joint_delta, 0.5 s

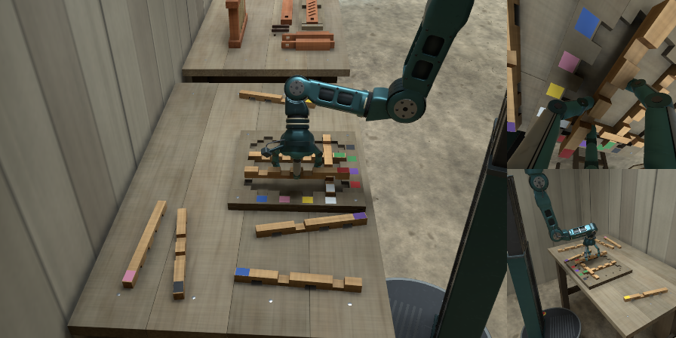R joints -9 5 93 33 -103 85, 389 89 56, 5 -12 -99, 35 -93 13, 70, tips 0 -4 150, 54 31 155, -54 31 155. Torso joints 830. Base. Camera 7 1119 890, 36 -72 -60, -91 -42 -4

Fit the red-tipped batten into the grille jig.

R505502432501556465485t500509495i493496500m507496500 B500500500
